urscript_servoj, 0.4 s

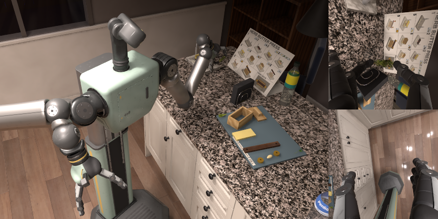R joints 40 114 -5 139 -75 26 -104, 380 -382 340, 42 8 -90, -38 -89 -26, 126, tips 0 -75 145, 23 74 147, 0 74 147, -23 74 147. L joints 1 26 93 120 36 -105 123, 43 794 217, 14 69 -71, 32 65 69, 45, tips 0 33 145, 23 -99 133, 0 -30 147, -23 -96 135. Torso joints 811. Base. Camera 926 -693 1187, -52 57 -63, 73 68 1
servoj([0.6991, 1.9912, -0.0904, 2.4243, -1.3028, 0.4566, -1.8167]) # right
rq_move(0) # right
set_thumb([0.000, -0.075, 0.145]) # right
set_index([0.023, 0.074, 0.147]) # right
set_middle([0.000, 0.074, 0.147]) # right
set_ring([-0.023, 0.074, 0.147]) # right
servoj([0.0142, 0.4515, 1.6227, 2.0990, 0.6259, -1.8333, 2.1469]) # left
rq_move(164) # left
set_thumb([0.000, 0.033, 0.145]) # left
set_index([0.023, -0.099, 0.133]) # left
set_middle([0.000, -0.030, 0.147]) # left
set_ring([-0.023, -0.096, 0.135]) # left
set_torso([0.811])
set_base([0.000, 0.000, 0.0000])

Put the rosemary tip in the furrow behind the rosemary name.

servoj([0.7134, 1.9858, -0.1194, 2.4102, -1.3053, 0.4489, -1.8386]) # right
servoj([0.0038, 0.4448, 1.6169, 2.1194, 0.6256, -1.8439, 2.1595]) # left
rq_move(194) # left
set_thumb([0.000, 0.030, 0.145]) # left
set_middle([0.000, -0.027, 0.146]) # left
set_ring([-0.023, -0.096, 0.134]) # left
set_base([-0.031, 0.067, 0.1070])
